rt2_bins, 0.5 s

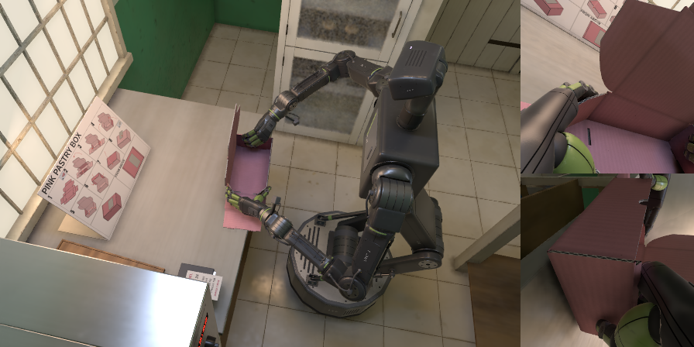R 524 -138 840, 76 8 -64, -11 99 -1, 5, tips 14 41 122, 20 60 124, 5 60 124, -12 60 121, -28 60 109. L 472 87 844, 23 -92 -31, -97 -25 2, 96, tips 15 28 113, 21 -124 111, 4 -123 113, -13 -120 113, -28 -116 93. Base. Camera 322 848 2075, 8 -56 -83, -98 -21 4

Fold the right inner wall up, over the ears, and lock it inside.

0 128 128 128 128 128 128 255 128 128 128 128 128 128 128 128 128 128 128 128 128 128 128 128 128 128 128 128 128 0 128 129 128 128 127 128 128 128 128 128 128 128 128 128 128 128 128 128
